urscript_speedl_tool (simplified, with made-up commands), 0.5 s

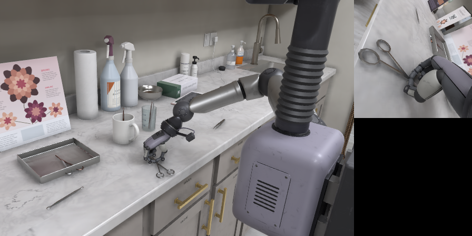R -43 561 944, -1 100 0, -94 -1 -33, 0, tips 14 28 89, 17 40 90, 5 37 55, -8 34 50. Camera 558, 2 38 92, 100 -6 0

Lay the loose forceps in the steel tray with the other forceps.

speedl(in_tool([-0.013, 0.040, -0.070, 0.00, 0.00, 0.14]), a=5)
rq_move(254)
set_thumb([0.000, 0.000, 0.000])
set_index([0.000, -0.002, -0.001])
set_middle([0.000, 0.002, -0.003])
set_ring([0.000, 0.002, -0.003])
